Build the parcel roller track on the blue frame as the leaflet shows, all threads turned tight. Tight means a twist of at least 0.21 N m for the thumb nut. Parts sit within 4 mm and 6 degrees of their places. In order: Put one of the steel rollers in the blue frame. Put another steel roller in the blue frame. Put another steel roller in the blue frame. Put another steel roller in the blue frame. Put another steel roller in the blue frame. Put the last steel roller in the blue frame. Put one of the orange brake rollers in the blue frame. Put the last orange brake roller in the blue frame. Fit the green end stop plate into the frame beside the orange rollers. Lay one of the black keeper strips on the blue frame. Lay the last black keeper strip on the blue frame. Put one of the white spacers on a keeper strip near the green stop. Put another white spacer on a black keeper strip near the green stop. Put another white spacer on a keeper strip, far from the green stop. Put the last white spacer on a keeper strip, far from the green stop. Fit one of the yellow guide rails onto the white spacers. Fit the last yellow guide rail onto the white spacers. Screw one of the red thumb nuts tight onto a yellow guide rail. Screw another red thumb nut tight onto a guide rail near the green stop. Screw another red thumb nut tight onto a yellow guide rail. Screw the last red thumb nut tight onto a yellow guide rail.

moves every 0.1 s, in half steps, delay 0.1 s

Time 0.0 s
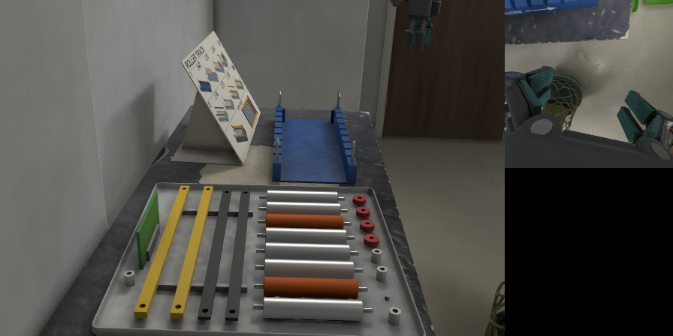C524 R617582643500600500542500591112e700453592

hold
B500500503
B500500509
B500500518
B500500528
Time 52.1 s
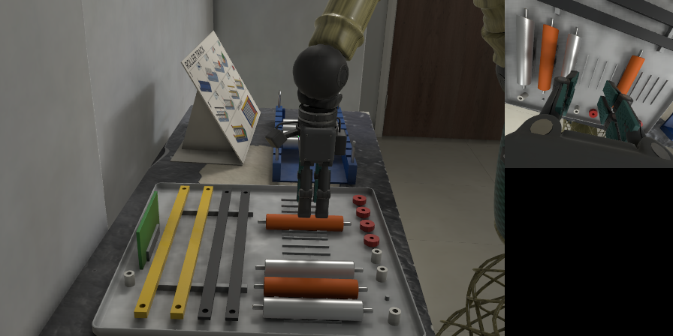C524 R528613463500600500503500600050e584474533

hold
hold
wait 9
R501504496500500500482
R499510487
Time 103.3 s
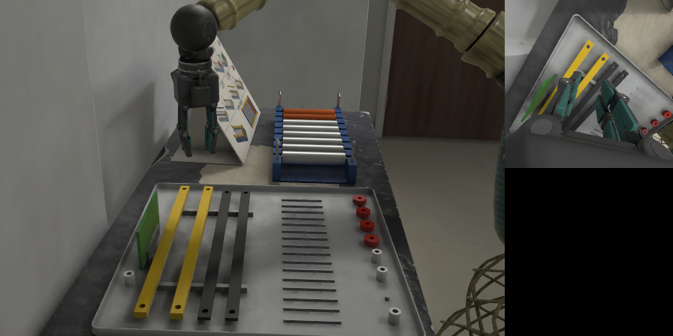C524 R472604506501600500596499529036e552513590

R444500407499528502500e467522399
R444502410500526503500e471526397
R449508414500524503500e473532404
R456518424499522502500
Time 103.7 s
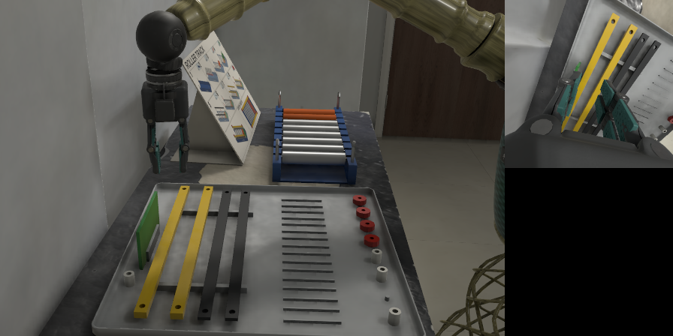C524 R461605485501600501600499509036e544518566

R466528445499516502500
R480538473499508502500
R491536491499504502500
R496522502
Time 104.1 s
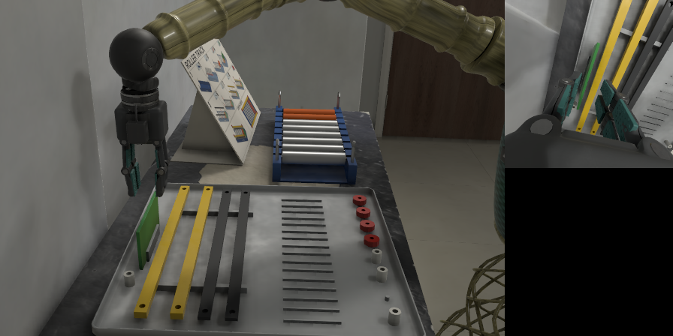C524 R454611472501600500600499498036e540526552

R499510502
hold
hold
hold
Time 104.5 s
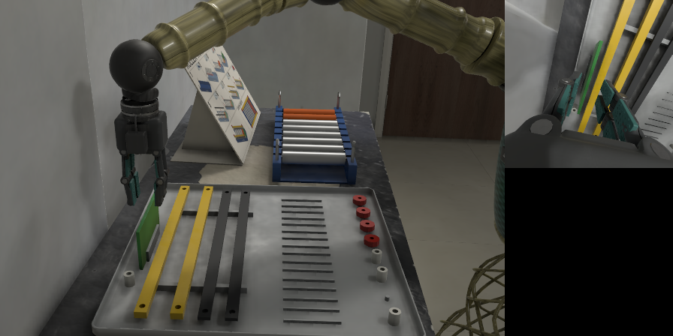C524 R453614472500600500600500497036e539527551

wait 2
R500508500500500500490
R499520502e495514504
R499540502e490522503
R497552500e490526500
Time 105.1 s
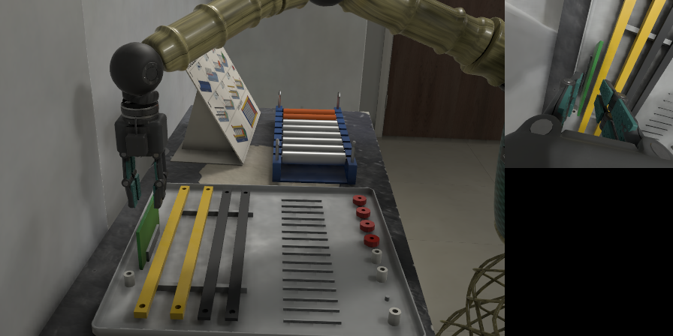C524 R453616472500600500600500497027e539528552

R498542499e493520500
R501524498
R503508500
hold
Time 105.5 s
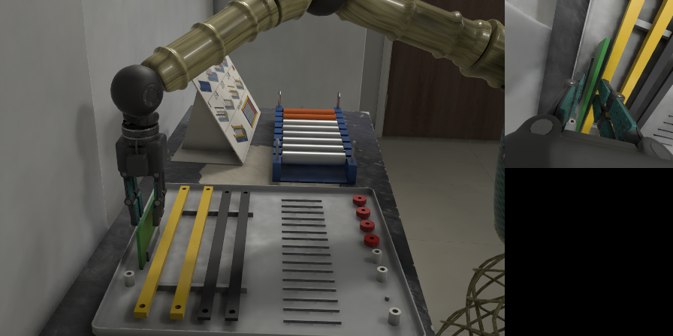C524 R453625472500600500600500497026e537532551

hold
hold
R500500500500500500474
hold
